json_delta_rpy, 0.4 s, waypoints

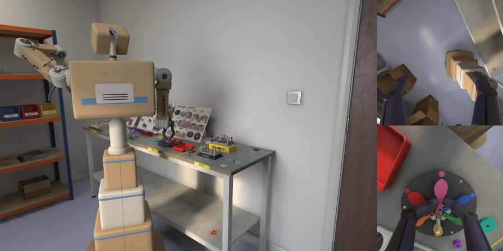R 324 -359 52, 0 0 -100, 47 88 0, 5, tips 0 -10 146, 0 11 146. L 335 351 379, 0 0 -100, 0 -100 0, 126, tips 0 75 146, 0 -74 147. Base. Camera -1455 -24 501, 95 -26 -19, -27 -96 -1

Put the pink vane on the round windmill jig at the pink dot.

{"right": {"position": {"x": 0.0, "y": -1.5, "z": -1.0}, "rotation": {"roll": 0.0, "pitch": 0.0, "yaw": 0.2}, "grip": 0.00, "thumb": {"thumb_x": 0.0, "thumb_y": 10.6, "thumb_z": -4.4}, "index": {"index_x": 0.0, "index_y": -15.2, "index_z": -6.8}}, "left": {"position": {"x": -0.3, "y": 0.0, "z": 0.1}, "rotation": {"roll": 0.1, "pitch": 0.0, "yaw": 0.0}}, "base": {"forward": 0.0, "left": -0.1, "turn_left": 0.0}}
